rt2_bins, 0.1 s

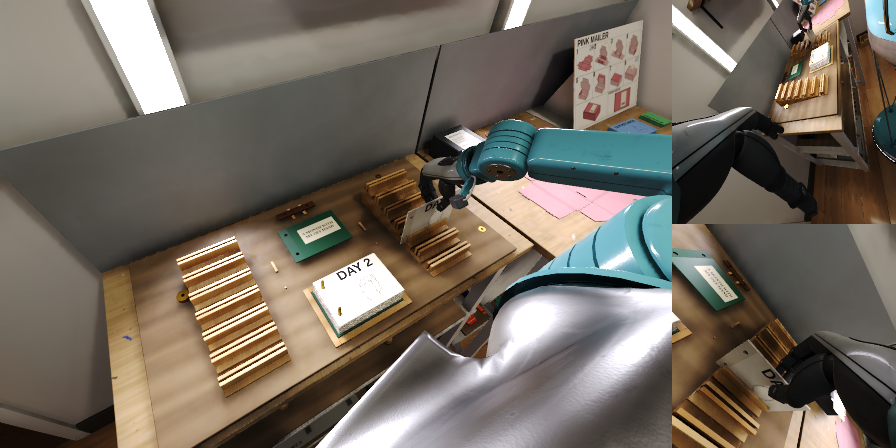R 328 -535 934, -4 -17 -98, 98 -20 0, 14, tips 15 32 124, 22 61 125, 4 61 125. L 361 330 1055, 0 0 -100, -49 87 0, 96, tips 15 12 123, 21 -106 124, 4 -106 125. Base. Head -42 48. Camera 117 -53 1389, 50 -45 -74, -67 -74 0

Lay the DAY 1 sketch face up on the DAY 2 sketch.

0 128 128 128 129 127 128 242 129 136 127 128 125 128 128 124 128 128 128 128 128 128 128 0 128 128 128 128 128 128 128 128 128 128 128 128 128 128
